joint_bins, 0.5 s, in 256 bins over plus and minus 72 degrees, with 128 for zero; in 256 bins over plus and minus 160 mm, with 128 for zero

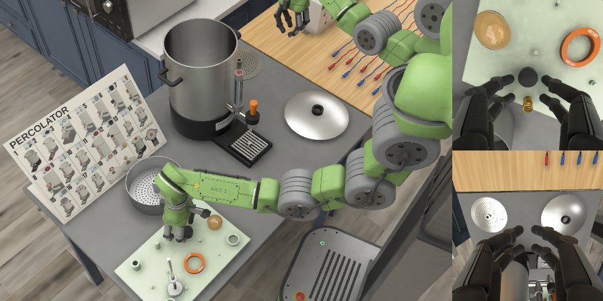R joints 23 -8 87 33 122 146 -66, 494 -369 270, 0 0 -100, -97 26 0, 12, tips 19 -14 146, 18 14 147, -18 14 147, -18 -14 146. L joints 16 7 31 53 36 -110 -60, 521 320 40, 0 0 -100, -18 98 0, 44, tips 19 30 147, 18 -30 146, -18 -30 147, -18 30 147. Torso joints 819. Base. Camera 137 813 1256, 26 -53 -81, -89 -45 1

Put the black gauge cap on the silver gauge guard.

128 128 128 128 128 128 128 24 128 128 128 128 128 128 128 128 128 128 128 128 128 129 127 127 127 130 127 76 128 124 128 128 132 128 128 132 128 128 124 128 128 128 128 128
